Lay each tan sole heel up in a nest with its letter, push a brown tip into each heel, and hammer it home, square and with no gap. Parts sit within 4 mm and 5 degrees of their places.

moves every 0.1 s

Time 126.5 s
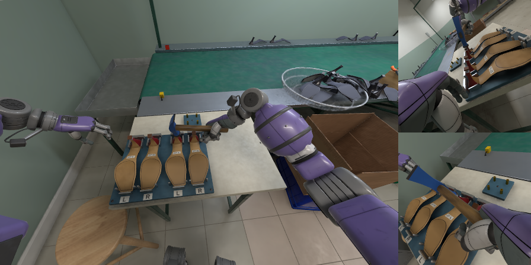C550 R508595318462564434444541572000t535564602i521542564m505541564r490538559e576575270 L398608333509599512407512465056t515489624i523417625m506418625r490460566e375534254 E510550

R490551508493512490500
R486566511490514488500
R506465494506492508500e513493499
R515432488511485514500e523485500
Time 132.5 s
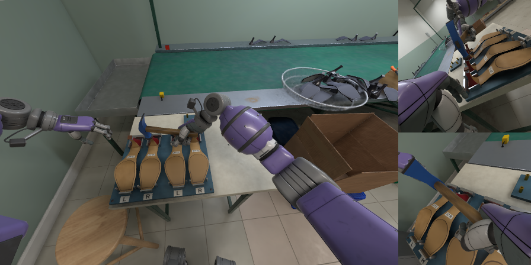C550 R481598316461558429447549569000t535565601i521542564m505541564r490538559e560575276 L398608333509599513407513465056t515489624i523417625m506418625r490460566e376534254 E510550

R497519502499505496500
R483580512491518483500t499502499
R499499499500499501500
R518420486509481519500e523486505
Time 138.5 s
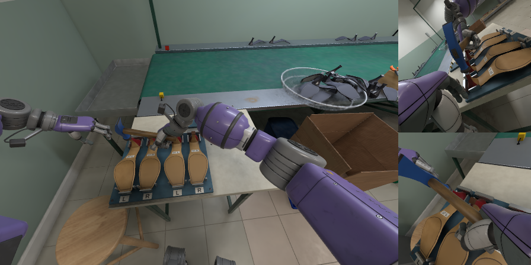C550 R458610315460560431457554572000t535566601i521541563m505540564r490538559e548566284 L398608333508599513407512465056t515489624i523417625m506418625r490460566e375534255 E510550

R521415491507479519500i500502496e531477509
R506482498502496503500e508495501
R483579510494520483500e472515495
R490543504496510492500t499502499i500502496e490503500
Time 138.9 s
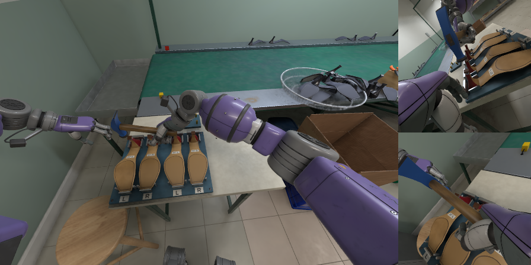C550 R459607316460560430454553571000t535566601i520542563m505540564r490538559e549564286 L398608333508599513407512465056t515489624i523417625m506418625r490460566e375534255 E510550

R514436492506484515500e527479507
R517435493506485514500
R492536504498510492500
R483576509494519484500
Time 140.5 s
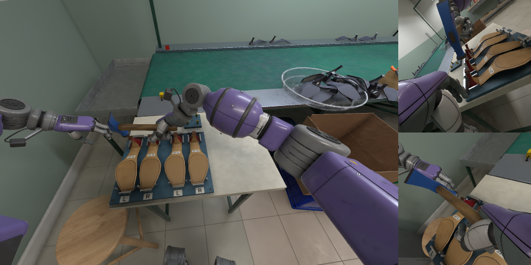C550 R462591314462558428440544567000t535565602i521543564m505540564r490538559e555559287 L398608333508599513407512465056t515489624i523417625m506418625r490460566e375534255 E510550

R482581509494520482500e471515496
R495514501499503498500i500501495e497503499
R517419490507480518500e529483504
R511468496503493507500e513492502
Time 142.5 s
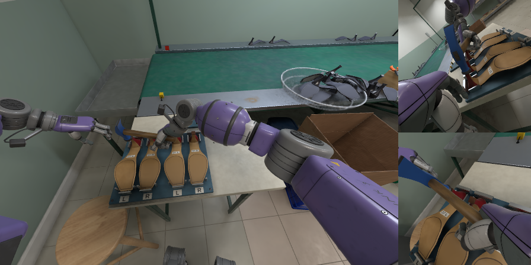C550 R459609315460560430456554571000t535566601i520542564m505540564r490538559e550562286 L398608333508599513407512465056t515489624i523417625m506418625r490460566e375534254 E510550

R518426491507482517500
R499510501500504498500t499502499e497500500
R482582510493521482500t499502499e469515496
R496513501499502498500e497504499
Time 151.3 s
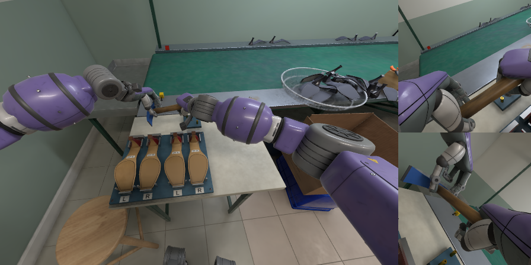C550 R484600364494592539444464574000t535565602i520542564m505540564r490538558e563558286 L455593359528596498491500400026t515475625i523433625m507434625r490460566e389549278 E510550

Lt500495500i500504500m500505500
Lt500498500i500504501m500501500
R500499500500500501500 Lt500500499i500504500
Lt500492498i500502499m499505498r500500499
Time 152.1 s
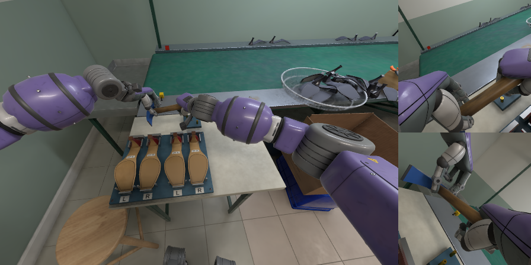C550 R484600364494592539443464574000t535565602i521542564m505540564r490538558e563557286 L455593359528596498491500400019t515470624i523436625m506437626r490460563e389549278 E510550

Lt503473490r500500497
Lm500515493r500500497
Lr500500497
L500499500
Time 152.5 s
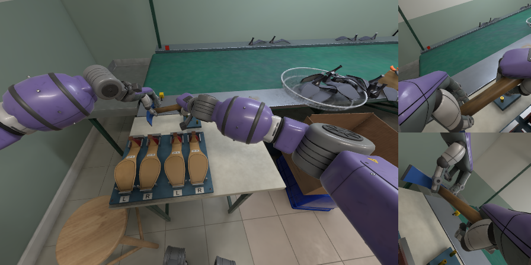C550 R484600364494592539443464574000t535565602i521542564m505540564r490538558e563557286 L455593359528596498491500400019t515470624i523436625m507437626r490460559e389549278 E510550

Li499513496r500499497
L500499500
hold
Li498512496r500499499
Rt499498502i499498504m500500501
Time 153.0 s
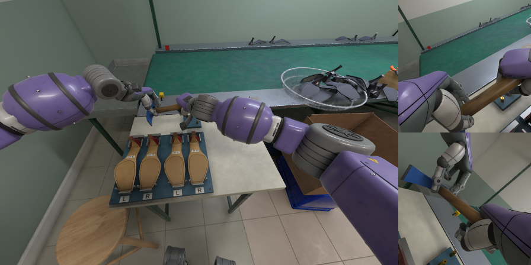C550 R484600364494592539444464574000t535565602i521542564m505540564r490538558e563558286 L454593359528596498491500400019t516470624i524437625m507437626r490458556e389549278 E510550

Rt499487511i499494524m500498510r500498505
Rt493464522i500511551m500510540r500498527
Rt490445521i503549557m499541557r498520555
Rt487445512i503561539m499565548r498556557
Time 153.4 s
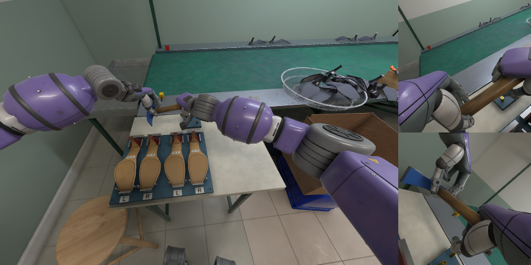C550 R483600364493592539444464574002t530533623i521552616m505548604r490535587e563558286 L455593359528596498491500400019t516470624i524436625m507437626r490458556e389549278 E510550

Rt487457500i500553509m499556522r498569535
Rt489476496r499550509
Rt493488497i499511497m500511499 L500498500
Rr500508498
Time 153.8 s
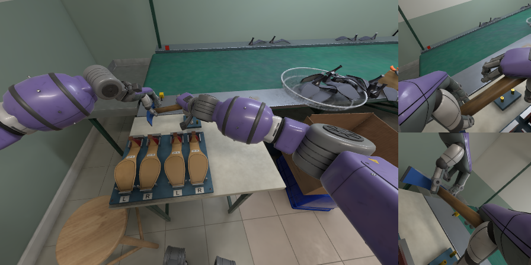C550 R483600364493592539444464574096t516490624i521604625m504604626r488603623e563558286 L455593359528596498491500400019t516470624i524436625m507437626r490458556e389549278 E510550

Ri500502499
R500494498
R500483495
R500470492e509483504
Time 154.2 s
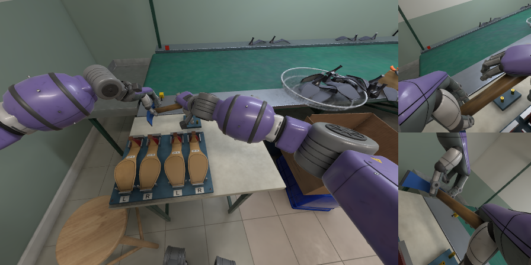C550 R483597363493592539444464574096t515488623i521606624m504606626r488607621e564556286 L455593359528596498491500400019t516470624i524436625m507437626r490458556e389549278 E510550

R500462489e511478505
R505459487500501500500e513479503
R514459485501503499500e519481499
R526468485502506499500e524486495 L495501502500499502500
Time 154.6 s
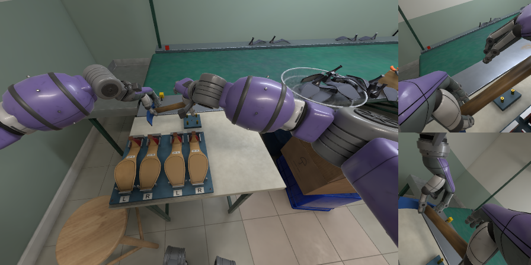C550 R486580358494591541445463575096t515488623i521606624m504606626r488607621e571548287 L455592359529596498491500400019t516470624i524436625m507437626r490458556e389549278 E510550

R539481487503508498500e530493489 L486506505500498505500
R548490488503510497500e534497485 L475510510500497509500
R550494489503511497500e534499482 L465514514500495512500
R551496489504511497500e532500480 L460517515501494513500
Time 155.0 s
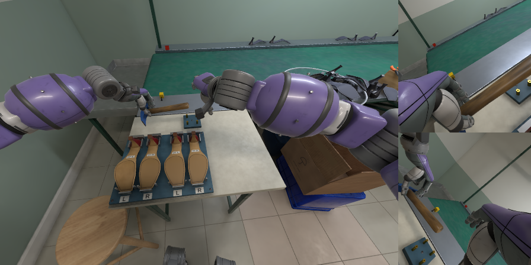C550 R506573352503589545455461580096t515488623i521606624m504606626r488607621e585546281 L444597363517599499496499400019t516470624i524436625m507437626r490458556e390549279 E510550

R551496490504511497500e532500478 L459519516501494513500
R552497489504511497500e530499477 L463524514500495512500
R549497490504511497500e527498477 L475529510500497509500
R544497491503510498500 L485531505500498506500
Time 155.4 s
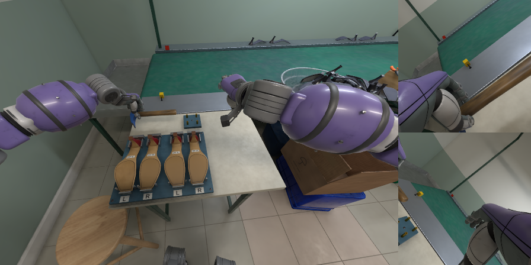C550 R528572348515586549467457584096t515488623i521606624m504606626r488607621e598545271 L428608369501600499503499400019t516470624i524436625m507437626r490458556e392551280 E510550

R533498493502507498500 L495527502
R521498496501505498500 L499519500
R508499499 L500507500
hold
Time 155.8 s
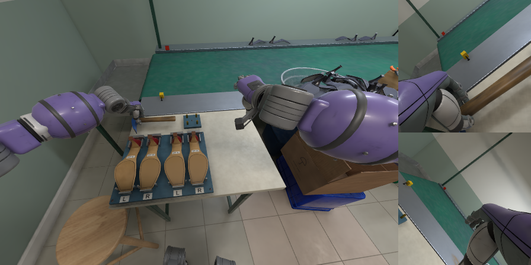C550 R538571346520584550472456585096t515488623i521606624m504606626r488607621e603545266 L427617370498600499504499400019t516470624i524436625m507437626r490458556e393554280 E510550

R500500500500500500500
hold
hold
hold
L501498500
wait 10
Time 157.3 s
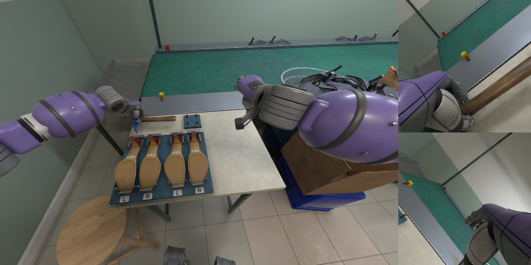C550 R538571346520584550472456585096t515488623i521606624m504606626r488607621e603545266 L427617370498600500504500400019t516470624i524436625m507437626r490458556e393554280 E510550

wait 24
L500500500
L500506500499500502500
L500513501499500504500t504473489i498513495m498515493r500499500
L501515501499500503500
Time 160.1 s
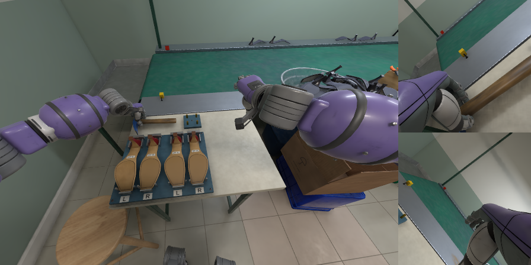C550 R538571346520584550472456586096t515488623i521606624m504606626r488607621e602545266 L427621370495600498504499400019t516470624i524436625m507437626r490457556e395556281 E510550

L500511500
L500506500t502474490
hold
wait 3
Lt501475491m499514494
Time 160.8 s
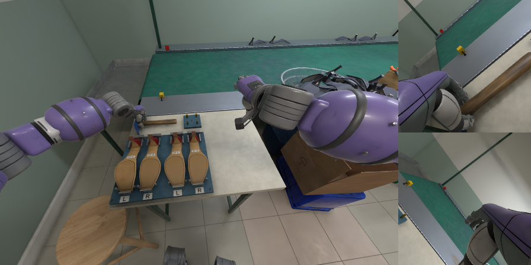C550 R538571346520584550472456585096t515488623i521606624m504606626r488607621e603545266 L427623370495600498504498400019t517470624i524436625m506437626r490457556e396557281 E510550

Lt500488496i499506498m500507497
Lt500501500i500499500m501500500
Lm500499500
Lt500501500i500498500m500498500
Lt500501500i500498500m499498500
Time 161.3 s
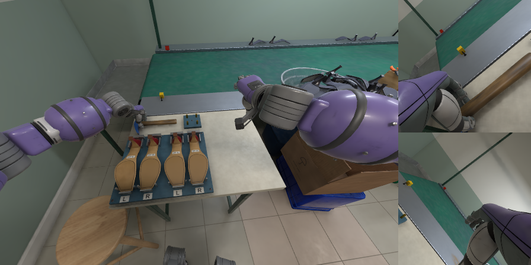C550 R538571346520584550472456585096t515488623i521606624m504606626r488607621e602545266 L427623370495600498504498400024t517473624i524434625m507435626r490457556e396557282 E510550

Lt500502500i500497500m500497500
Lt499509499i500491500m500491499r500502504
Lt499513499i500486500m500486499r500503506
Lt499515500i500484500m500484500r500503507
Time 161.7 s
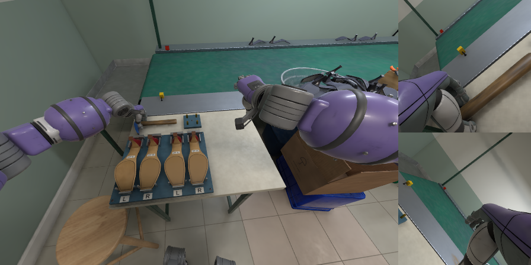C550 R538571346520584550472456585096t515488623i521606624m504606626r488607621e602545266 L427623370495600498504498400045t516483624i524422625m506424625r490459560e396557281 E510550

Li500490500m500489500r500501506
Lt499506500i500496500
Lt499502500
Lr500500501
hold
Lr500500501
Lm500499500
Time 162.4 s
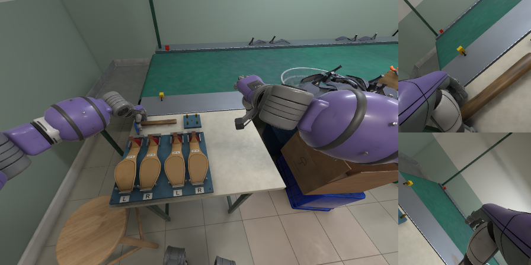C550 R538571346520584550472456585096t515488623i521606624m504606626r488607621e602545266 L427623370495600498504498400060t515491624i524416625m506416625r490460566e396557282 E510550

L500494500
L500484500
L499472499
L499465498501500501500
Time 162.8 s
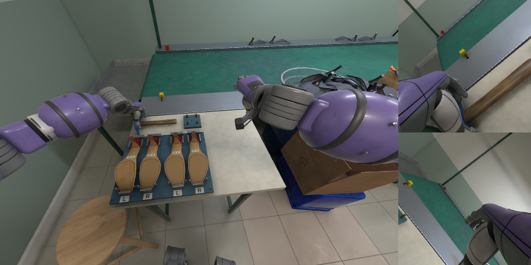C550 R538571346520584550472456585096t515488623i521606624m504606626r488607621e602545266 L427616370495600498504499400061t515491624i524416625m507415625r490460566e394555281 E510550

L495462492503500501500e485481492
L490462485506500501500
L484465478509500501500
L482471473510500501500
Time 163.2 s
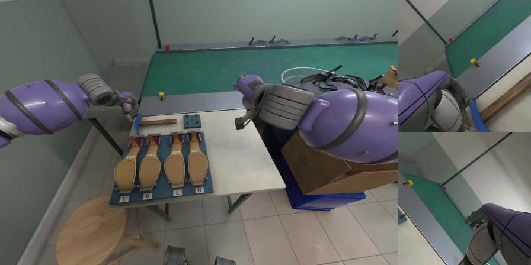C550 R538571346520584550472456585096t515488623i521606624m504606626r488607621e603545266 L423600365493599507504508400061t515491624i524416625m507415625r490460566e385546274 E510550

L484478474509500500500
L488484480507500500500
L493491489505500500500
L497496496
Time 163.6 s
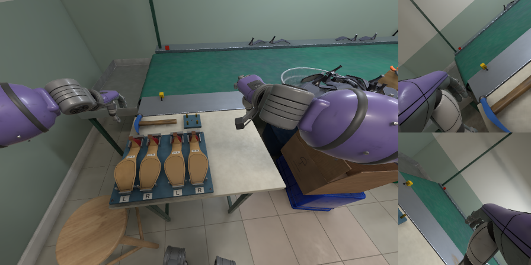C550 R538571346520584550472456585096t515488623i521606624m504606626r488607621e603545266 L417593357492598519504519402061t515491624i524416625m507415625r490460566e378538263 E510550

hold
hold
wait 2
L499501501
L499502501
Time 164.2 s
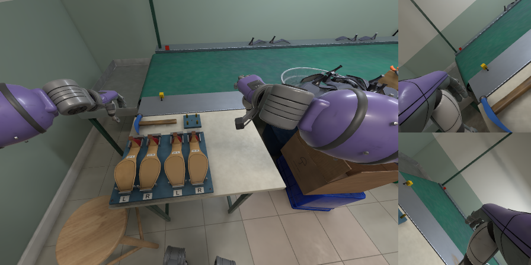C550 R538571346520584550472456585096t515488623i521606624m504606626r488607621e602545266 L417593356493598519504519402061t515491624i524416625m507415625r490460566e378538262 E510550

hold
hold
hold
hold
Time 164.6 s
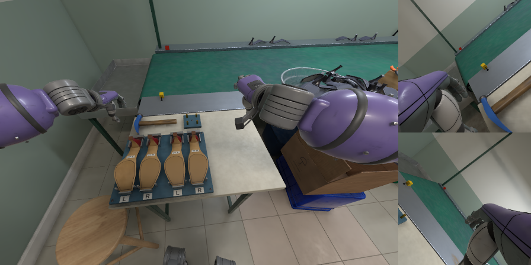C550 R538571346520584550472456585096t515488623i521606624m504606626r488607621e602545266 L417593357493598519504519402061t515491624i524416625m507415625r490460566e378538262 E510550

hold
hold
hold
hold
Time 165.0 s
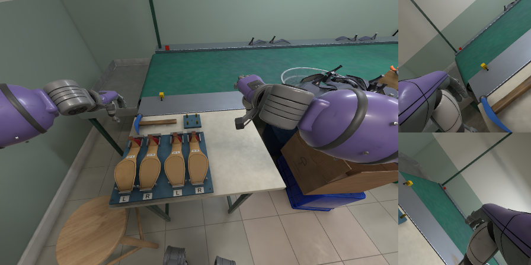C550 R538571346520584550472456585096t515488623i521606624m504606626r488607621e602545266 L417593357493598519504519402061t515491624i524416625m507415625r490460566e378538262 E510550

hold
hold
hold
hold
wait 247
done
